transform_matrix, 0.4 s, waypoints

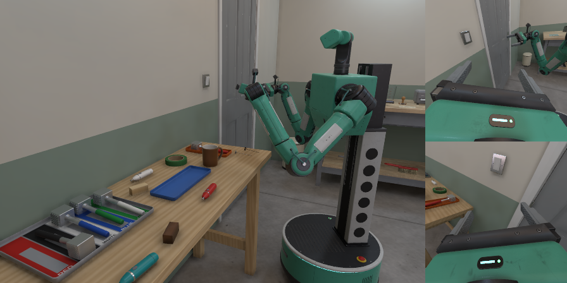R 417 -490 293, 99 15 -7, 17 -90 41, 110. L 540 37 359, 0 -100 -7, -95 2 -30, 110. Base. Camera 748 1508 523, -2 -96 -28, -100 2 -1
right matrix: 0.002 0.167 0.986 0.417 0.419 -0.895 0.151 -0.490 0.908 0.413 -0.072 0.293; gripper: 0.110
left matrix: -0.300 -0.954 -0.003 0.540 -0.066 0.024 -0.998 0.037 0.952 -0.299 -0.070 0.359; gripper: 0.110
base: 0.000 0.000 0.000

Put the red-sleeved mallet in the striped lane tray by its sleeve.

right matrix: 0.001 0.167 0.986 0.417 0.419 -0.895 0.151 -0.490 0.908 0.413 -0.071 0.293
left matrix: -0.301 -0.954 -0.002 0.539 -0.067 0.023 -0.998 0.037 0.951 -0.300 -0.071 0.359
base: 0.015 0.030 -0.090
